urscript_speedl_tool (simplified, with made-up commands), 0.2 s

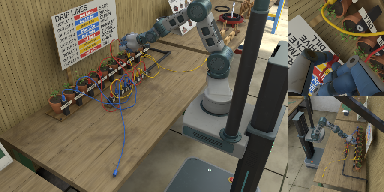R -146 700 1494, -73 48 48, -50 9 -86, 4, tips 0 -22 159, -17 0 123, 0 1 148, 23 0 94. Base. Camera 916, -1 58 82, 100 1 0

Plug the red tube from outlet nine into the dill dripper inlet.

speedl(in_tool([0.060, 0.005, 0.053, 0.00, 0.00, 0.00]), a=5)
rq_move(255)
set_thumb([0.000, 0.000, 0.000])
set_index([0.000, 0.000, 0.000])
set_middle([0.000, 0.000, 0.000])
set_ring([0.000, 0.000, 0.000])
set_base([0.000, 0.000, 0.00])
